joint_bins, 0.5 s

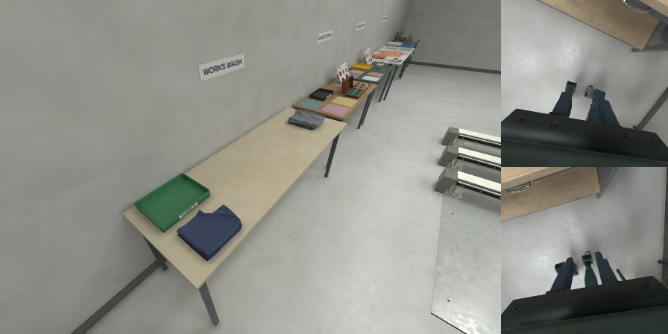R joints 115 40 -88 90 -74 105 -125, 477 -194 288, 8 -1 -100, -3 -100 1, 40. L joints 119 33 -90 98 -68 101 -104, 428 120 290, 7 2 -100, 16 -99 -1, 40. Torso joints 321. Base. Camera -118 2 1110, -61 -49 -62, -62 79 -2

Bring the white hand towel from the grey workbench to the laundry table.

128 128 128 129 128 128 128 92 128 128 128 129 128 128 128 92 128 204 125 127
